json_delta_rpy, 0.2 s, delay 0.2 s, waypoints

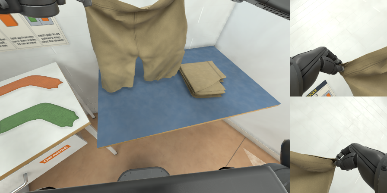R 656 -188 499, 77 22 -60, 58 17 80, 0, tips 13 40 103, 18 50 105, 3 41 106, -11 39 102, -23 40 92. L 608 138 494, 78 -7 -62, -61 5 -79, 0, tips 13 -32 105, 18 -44 106, 4 -42 105, -11 -38 102, -23 -40 92. Base. Head -5 52. Camera 128 -7 567, 60 -6 -80, -9 -100 0

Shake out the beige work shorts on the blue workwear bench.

{"right": {"position": {"x": 10.5, "y": 4.0, "z": 21.8}, "rotation": {"roll": 0.4, "pitch": -1.5, "yaw": 0.0}, "thumb": {"thumb_x": 6.2, "thumb_y": 37.0, "thumb_z": -29.2}, "index": {"index_x": -1.4, "index_y": -23.8, "index_z": -12.4}, "middle": {"middle_x": 1.4, "middle_y": -13.3, "middle_z": -8.6}, "ring": {"ring_x": 0.0, "ring_y": 0.3, "ring_z": 0.3}, "little": {"little_x": 0.1, "little_y": 0.0, "little_z": 0.0}}, "left": {"position": {"x": 11.3, "y": 6.1, "z": 24.4}, "rotation": {"roll": -0.3, "pitch": -3.2, "yaw": 0.1}, "thumb": {"thumb_x": 7.3, "thumb_y": -45.1, "thumb_z": -32.3}, "index": {"index_x": -4.1, "index_y": 27.8, "index_z": -16.0}, "middle": {"middle_x": 0.5, "middle_y": 12.3, "middle_z": -7.4}, "ring": {"ring_x": 0.4, "ring_y": -0.4, "ring_z": -0.4}, "little": {"little_x": 0.0, "little_y": -0.2, "little_z": 0.0}}}
